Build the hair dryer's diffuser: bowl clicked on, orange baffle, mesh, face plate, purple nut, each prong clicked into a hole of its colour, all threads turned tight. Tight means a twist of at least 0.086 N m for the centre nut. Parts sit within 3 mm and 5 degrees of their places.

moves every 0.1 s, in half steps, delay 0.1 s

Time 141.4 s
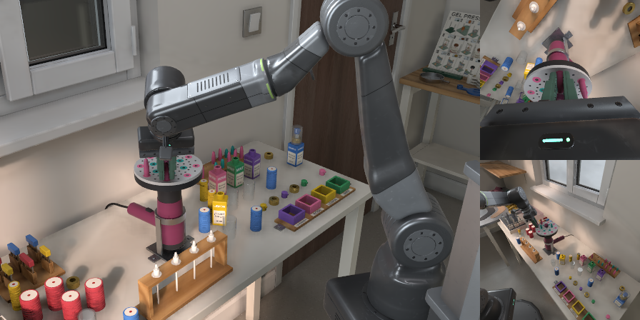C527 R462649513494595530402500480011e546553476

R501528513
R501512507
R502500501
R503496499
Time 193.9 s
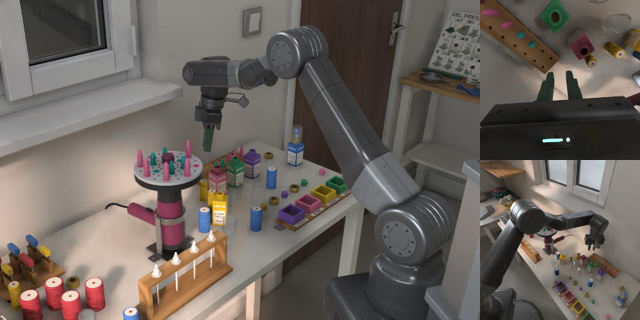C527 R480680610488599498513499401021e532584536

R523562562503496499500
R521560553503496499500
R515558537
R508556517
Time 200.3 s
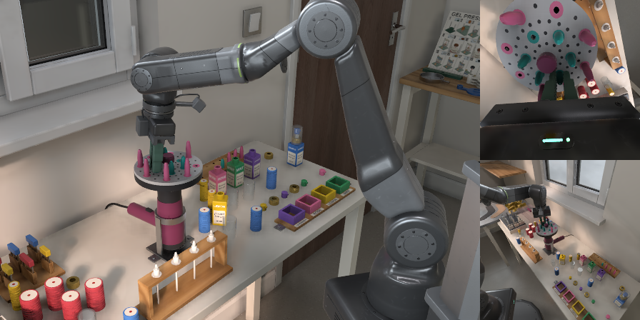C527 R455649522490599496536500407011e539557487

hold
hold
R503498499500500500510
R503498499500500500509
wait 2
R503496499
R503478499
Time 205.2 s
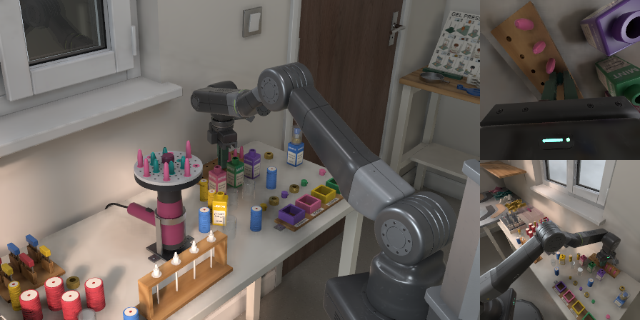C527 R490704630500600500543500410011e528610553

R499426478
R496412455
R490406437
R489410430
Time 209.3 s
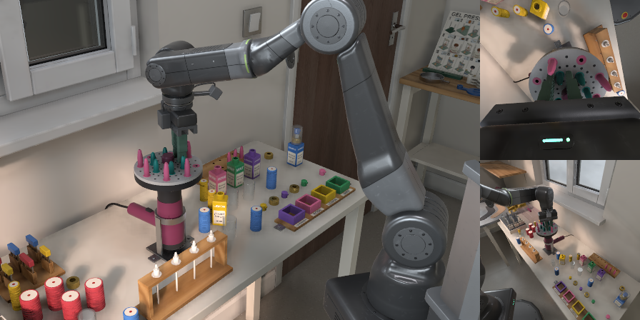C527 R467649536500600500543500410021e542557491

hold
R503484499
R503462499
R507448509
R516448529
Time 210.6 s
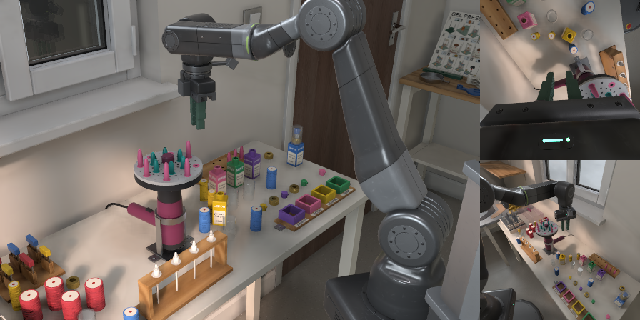C527 R477642566500600499545499411020e542560504

R529548595
R528550592500498500500
R529552591
R529554591502498501500
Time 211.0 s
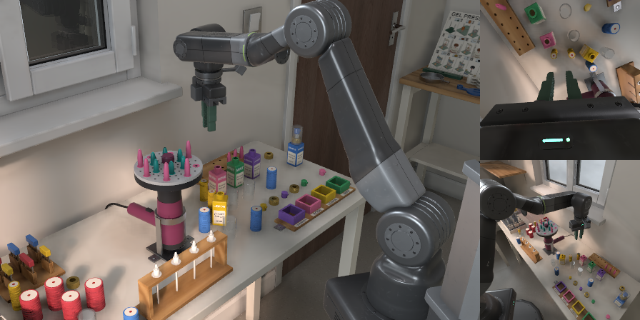C527 R483653587500600499546499411020e538568518

R529554591
R529554591502498501500
R529554591
R529556591500498500500
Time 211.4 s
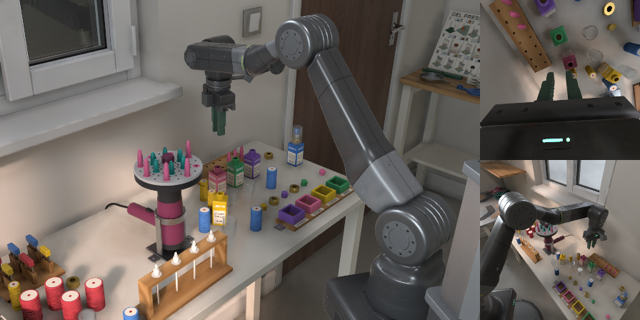C527 R489665607500600500547500412020e535579532

R528556588
R529558584502498501500
R528558577
R526558570
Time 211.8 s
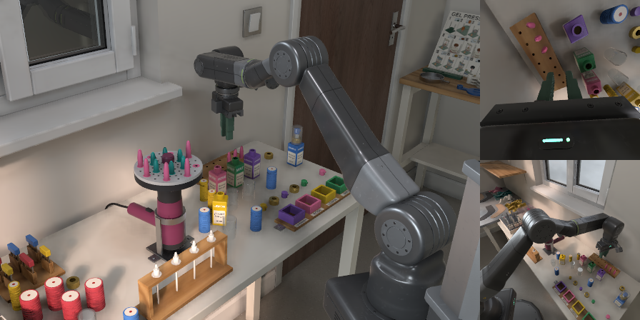C527 R494678627500600499548499413020e534594547

R524558560
R522560544502498501500
R517562527
R509562510
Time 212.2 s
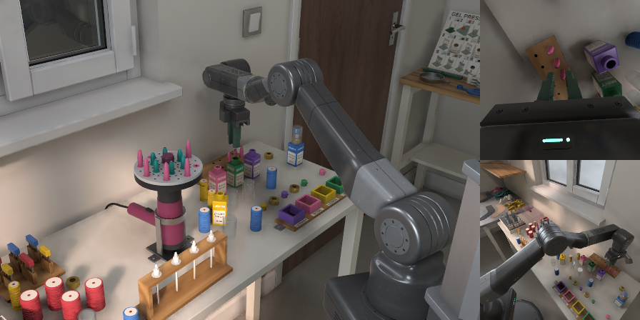C527 R499692640500600500549500413020e534610557

R502552501
R501534498
R501516498
hold
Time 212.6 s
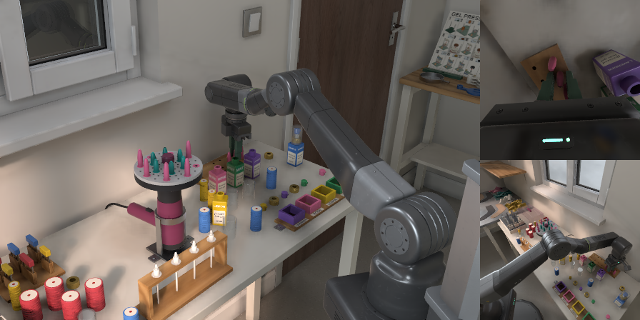C527 R500703642500600500549500413020e534616560

hold
hold
R503498499500500500480
hold
hold
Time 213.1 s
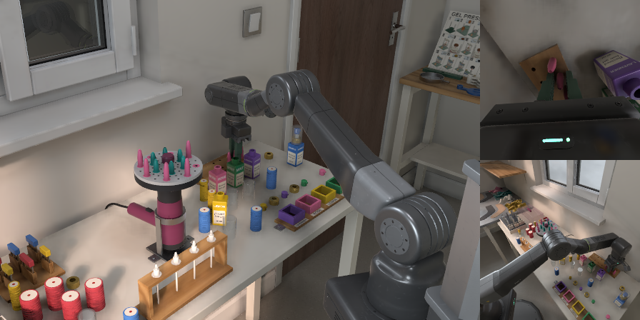C527 R500704642500600500549500413020e534616560

hold
hold
hold
R501484498
R501460498
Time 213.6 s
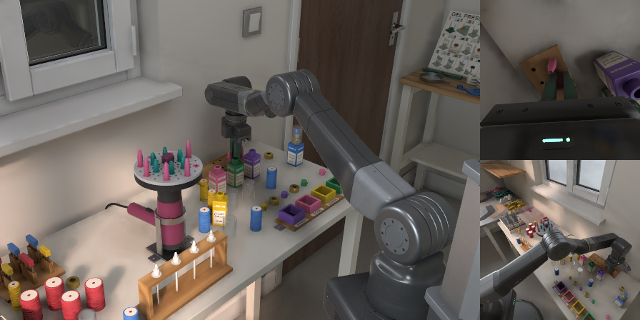C527 R500704642500600500549500413011e534616560

R497436486
R493422465
R485416444
R476420429
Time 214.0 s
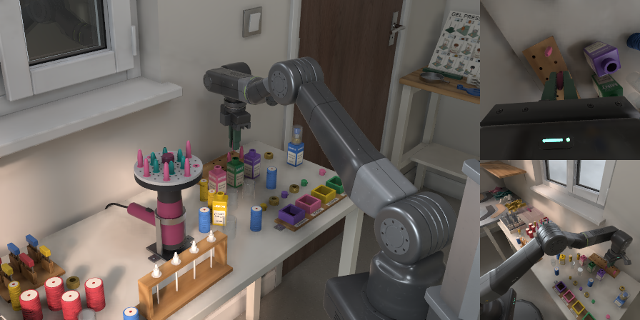C527 R499690637500600501549501413011e534607556

R471428420
R467434414
R471440409
R476446403
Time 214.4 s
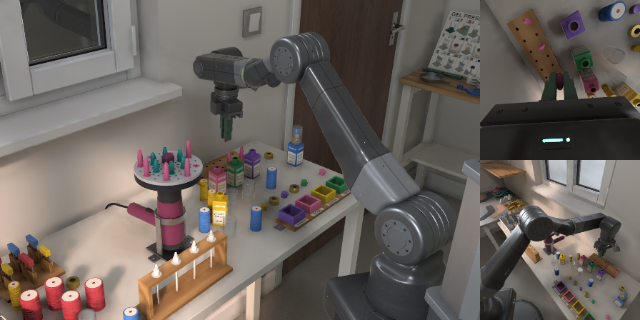C527 R492675620500600501549501413011e534590543

R482452399
R485456398
R486458396
R489460395
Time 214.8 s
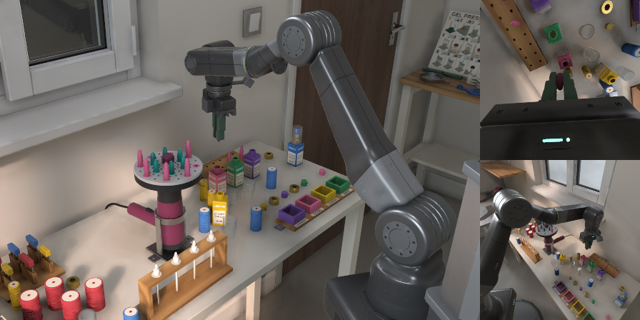C527 R488665598500600501549501413011e536575528

R489460395
R491462394
R491462394
R491462394
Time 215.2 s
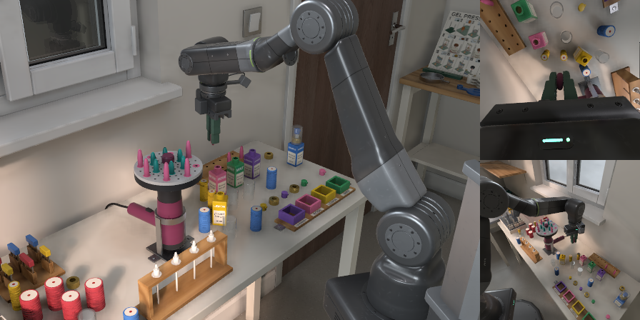C527 R485657575500600501549501413011e541563512

R489464395
R487466394
R487466392
R485468393
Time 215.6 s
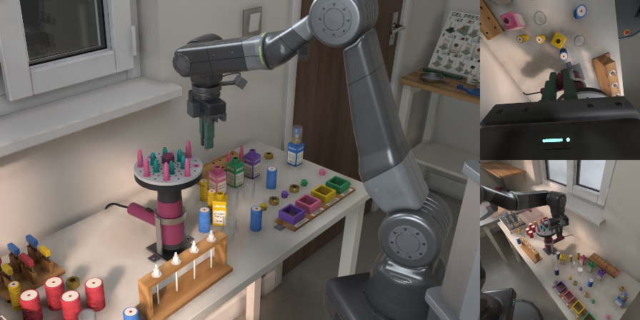C527 R482649552500600501549501413011e547556498

R484474402
R482484414
R487496440
R496510474
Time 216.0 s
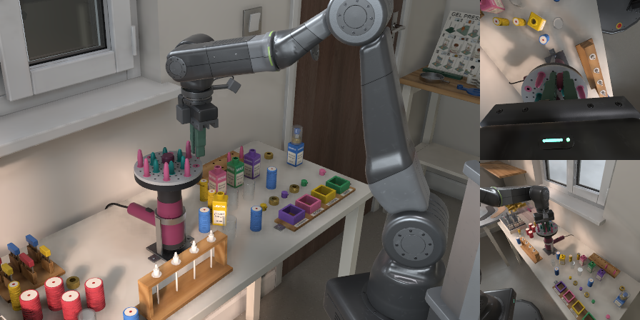C527 R478645532500600501549501413011e552552488

R502518496
R502520501
R502514501
hold
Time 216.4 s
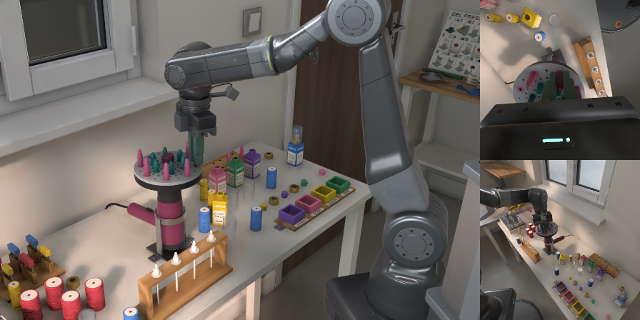C527 R477649530500600500549500413011e551552487

R503500499
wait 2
R494514499
R489528500
R490528498
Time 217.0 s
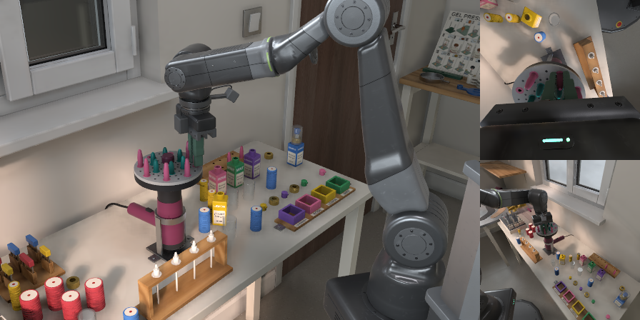C527 R477649530500600500549500413011e550553487

R490524498
R496512498
R503498499
R503494499
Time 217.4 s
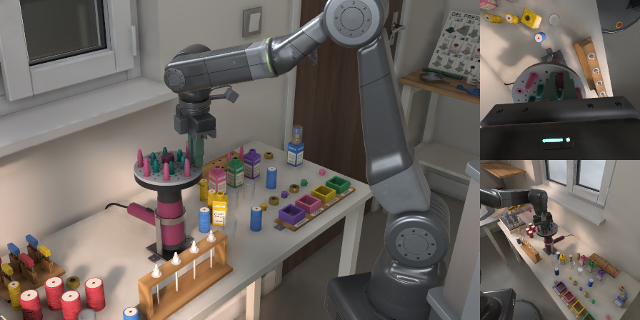C527 R477650530500600500549500413011e550553488

R503494499
hold
hold
R503498499
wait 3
R503498499500500500510
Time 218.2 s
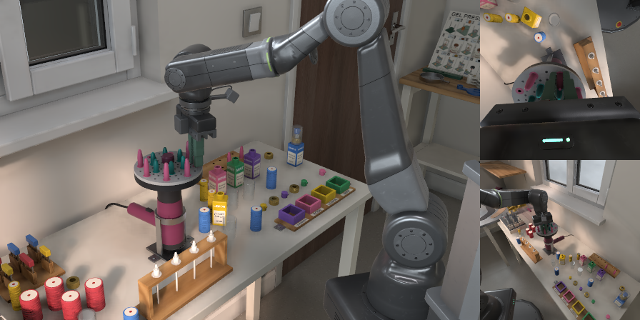C527 R477650530500600500549500413011e550552487

hold
hold
hold
R503492499
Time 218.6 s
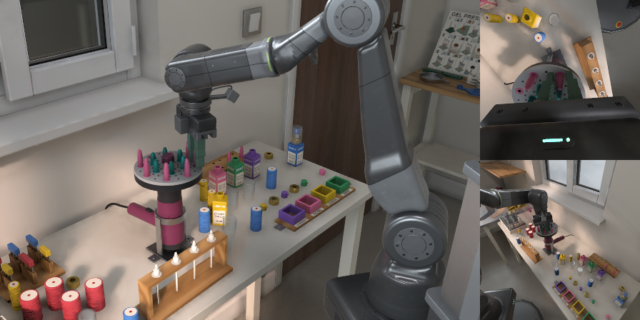C527 R478649530500600500549500413021e550552487

R503476499
R510472507
R532486522
R548504547
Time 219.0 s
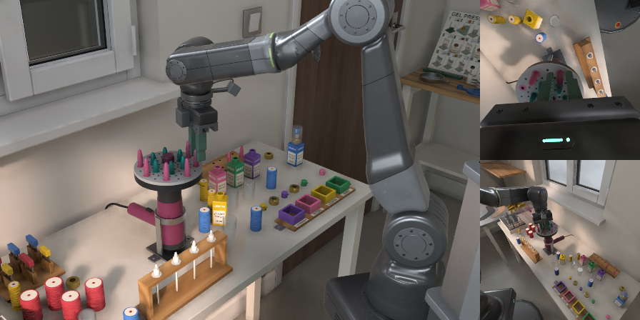C527 R479645531500600500549500413021e552552487

R545518574
R532526592
R521530603
R515532607
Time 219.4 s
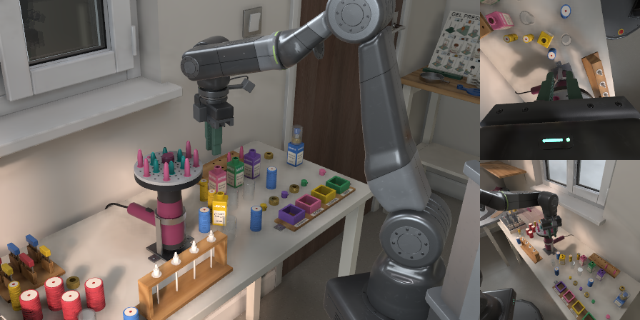C527 R487650548500600500549500413021e553552493

R511534607
R507534605
R506534603
R506534603
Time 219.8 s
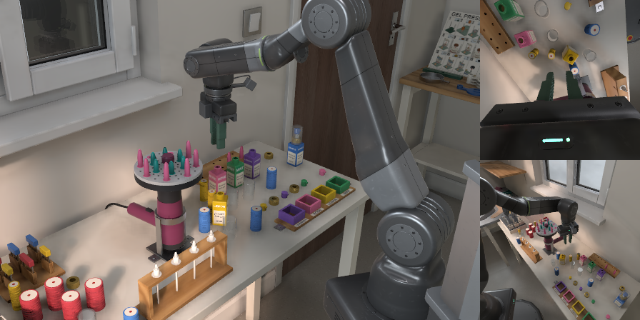C527 R489657571500600500549500413021e545559506

R506536603
R506536603
R508538603
R508540603
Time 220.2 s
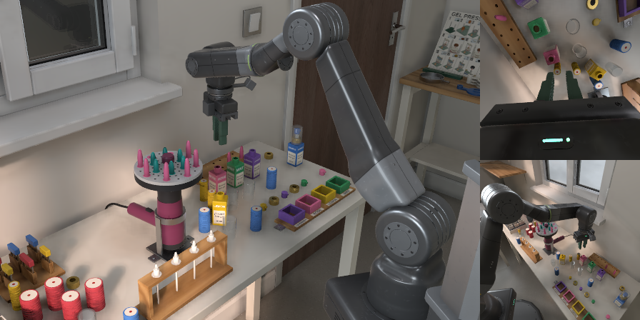C527 R489666594500600500549500413021e539569522

R509542602
R508544597
R513548592
R515554587
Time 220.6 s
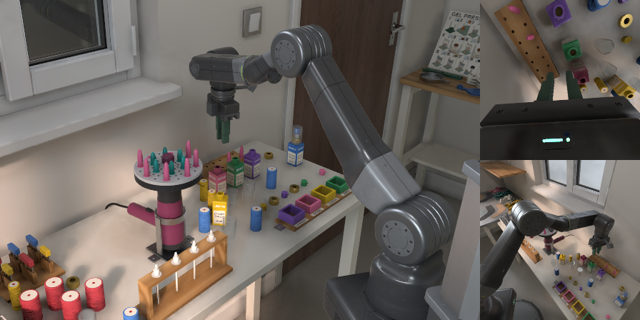C527 R491675616500600500549500413021e534584538

R518558580
R517560568
R517562551
R514564532
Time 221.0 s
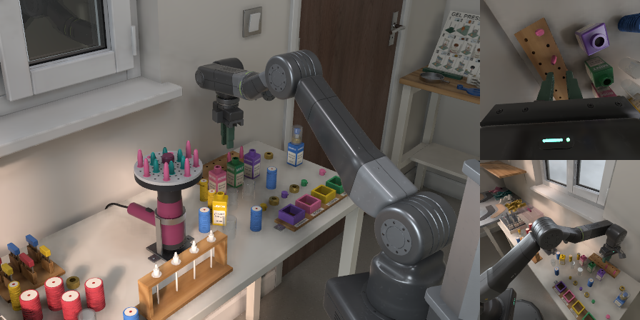C527 R494689633500600500549500413021e532602551

R509564515
R503556503
R501538498
R501520498
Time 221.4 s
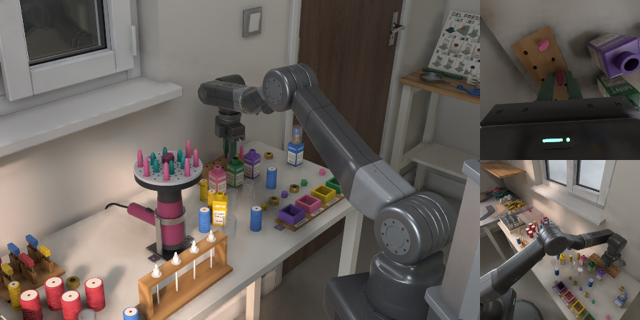C527 R496702636500600500549500413021e531611556

hold
hold
hold
R503498497500500500479
hold
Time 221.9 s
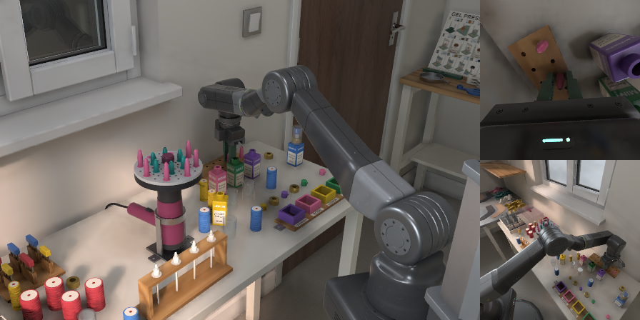C527 R495704636500600500549500413021e531613557

hold
hold
hold
hold
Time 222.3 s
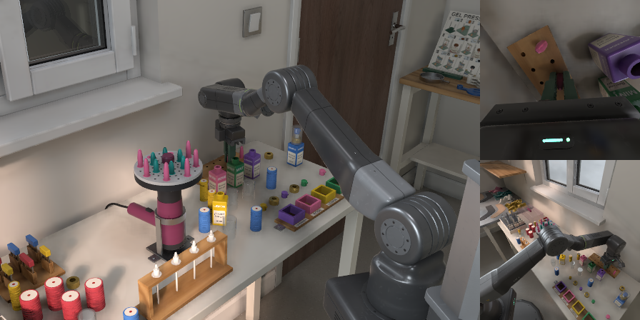C527 R496704636500600500549500413011e531612557

R501490498
R501472498
R499454493
R492440477
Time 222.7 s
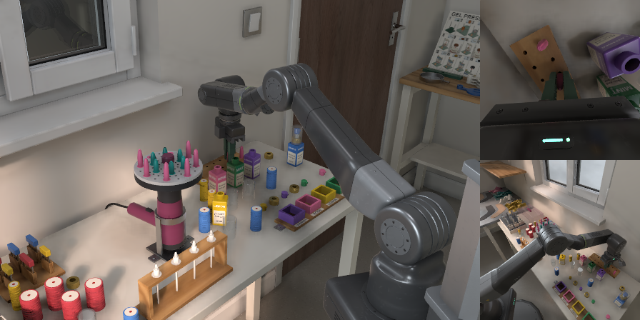C527 R495700636500600500549500413011e531611556

R487430460
R482426446
R479426437
R479428428
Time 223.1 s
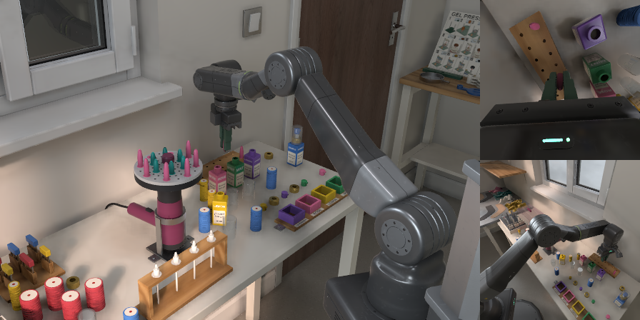C527 R492686627500600500549500413011e532599549

R479430421
R480436415
R478440410
R476444405
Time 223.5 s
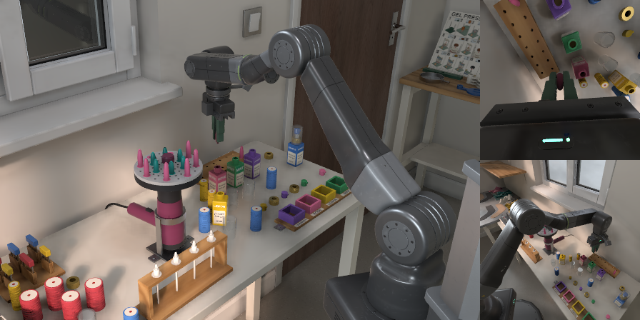C527 R487671609500600501549500413011e533584536

R471450405
R464454406
R458458406
R453460406
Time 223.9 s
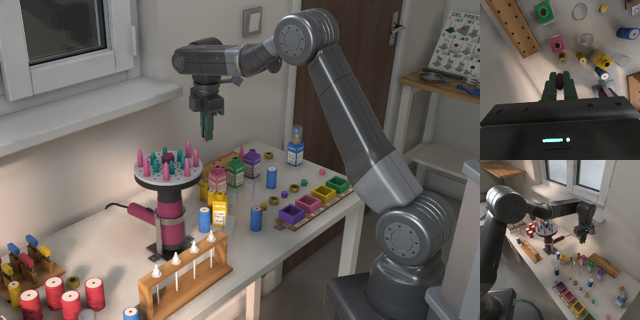C527 R479661589500600500549500413011e534572522

R451460407
R450462409
R448464408
R446466407
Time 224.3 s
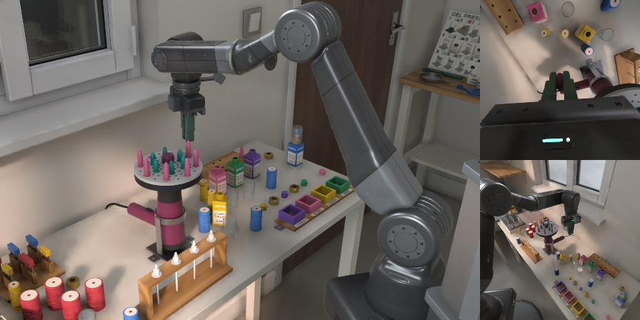C527 R468653569500600500549500413011e533567510

R448468408
R449470411
R451474416
R457482427
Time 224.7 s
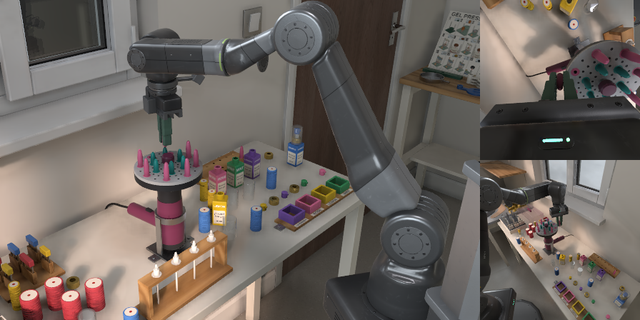C527 R456646549500600500549500413011e531565500

R469494445
R486508472
R499516493
R504518502
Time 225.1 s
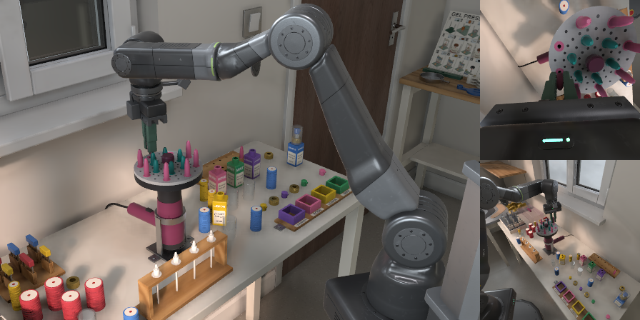C527 R450646540500600500549500413011e529565495

R502514501
R503508499
hold
hold
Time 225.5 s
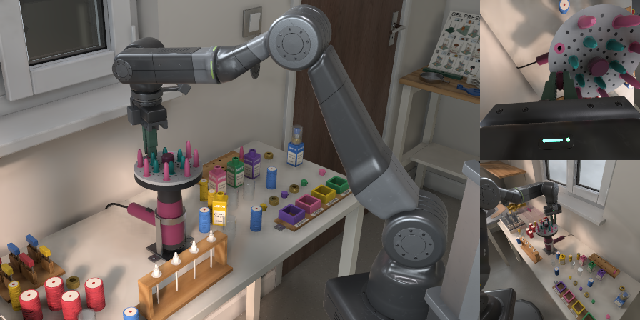C527 R450649540500600500549500413011e528566495

hold
R507514494
R513528490
R514528488
R513526490
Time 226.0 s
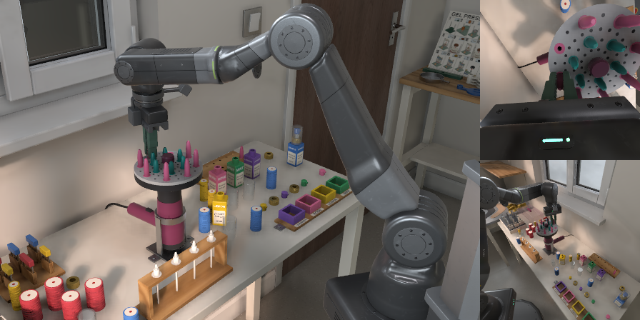C527 R450649540498600501549502413011e529565495

R509512495
R503498499
R503496499
R503494499
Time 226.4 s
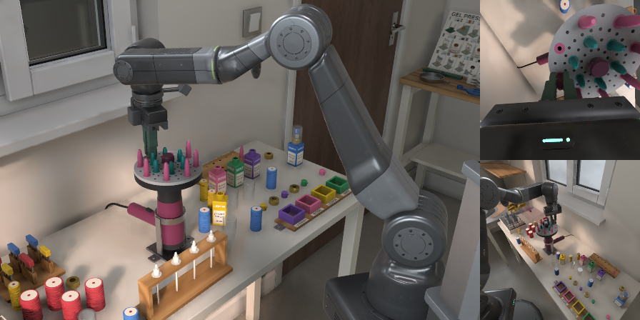C527 R450649540500600500549500413011e528566495

hold
hold
R503498499
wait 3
R503498499500500500510
hold
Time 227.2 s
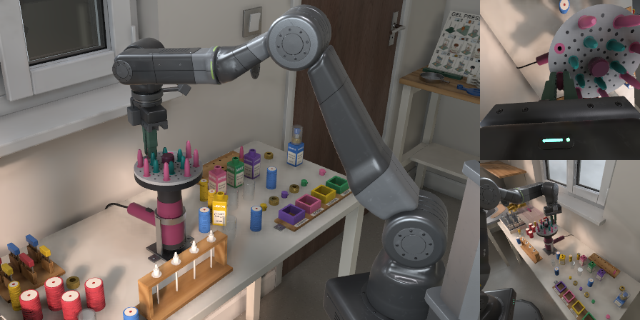C527 R450649540500600500549500413011e528566495

hold
hold
R503486499
R503454499
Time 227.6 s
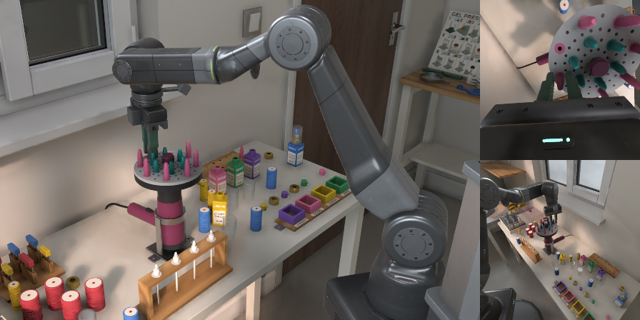C527 R450649540500600500549500413021e528566496

R511436505
R531448520
R549472538
R556494563500498500500
